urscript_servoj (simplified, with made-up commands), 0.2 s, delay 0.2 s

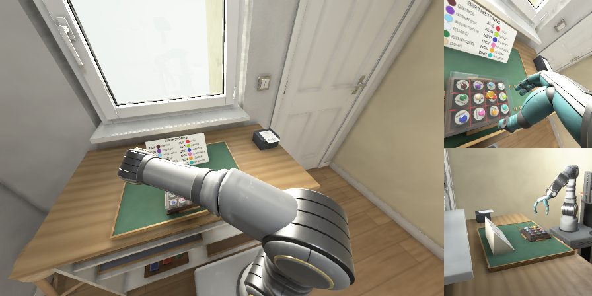R joints -37 -4 9 105 -38 82 99, 369 172 158, 2 -1 -100, 70 -71 2, 60, tips 12 3 105, 18 76 106, 3 75 106. Torso joints 385. Base. Camera 21 135 569, 75 -22 -63, -28 -96 0
servoj([-0.6501, -0.0745, 0.1647, 1.8361, -0.6630, 1.4336, 1.7241])
rq_move(65)
set_thumb([0.012, 0.003, 0.105])
set_index([0.018, 0.076, 0.106])
set_middle([0.003, 0.075, 0.106])
set_torso([0.385])
set_base([0.000, 0.000, 0.0000])

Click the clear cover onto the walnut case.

servoj([-0.6731, -0.1498, 0.1956, 1.8515, -0.6363, 1.5138, 1.7248])
rq_move(64)
set_base([0.000, 0.000, 0.0001])
